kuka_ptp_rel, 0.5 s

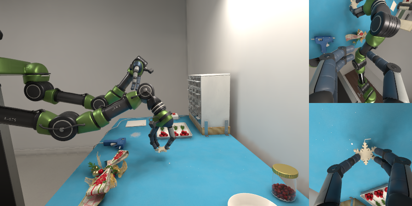R joints -12 65 49 -26 -81 -143, 821 -118 65, 2 -1 -100, -87 49 -3, 32, tips 0 -8 145, 12 40 147, -12 40 147. L joints 3 69 70 87 -96 148, 691 44 319, -10 -69 -72, 14 -73 67, 29, tips 0 24 146, 12 -22 147, -12 -22 147. Torso joints 365. Camera 808 -790 364, -3 99 -17, 100 2 -6

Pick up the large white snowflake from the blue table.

R: PTP_REL {A1 4.01, A2 -0.68, A3 6.99, A4 15.79, A5 -3.17, A6 -2.75}
R: GRIP(16.9)
L: GRIP(29.1)
